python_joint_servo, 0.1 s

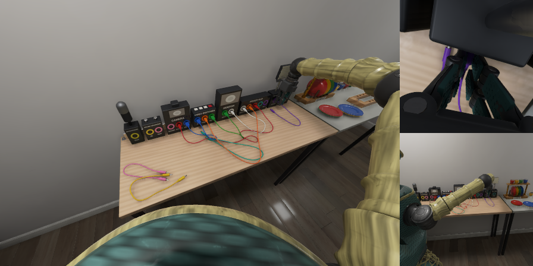R joints 112 35 42 54 -53 -72 -21, 966 -477 913, 4 2 -100, 45 -90 0, 10. Torso joints 565. Base. Head 5 46. Camera 131 5 1415, 70 6 -72, 8 -100 0
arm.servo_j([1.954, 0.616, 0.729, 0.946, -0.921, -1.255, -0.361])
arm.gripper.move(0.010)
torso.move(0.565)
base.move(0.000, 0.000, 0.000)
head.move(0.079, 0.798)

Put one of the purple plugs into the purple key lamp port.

arm.servo_j([1.957, 0.620, 0.728, 0.954, -0.923, -1.245, -0.357])
arm.gripper.move(0.026)
base.move(0.000, 0.000, -0.001)
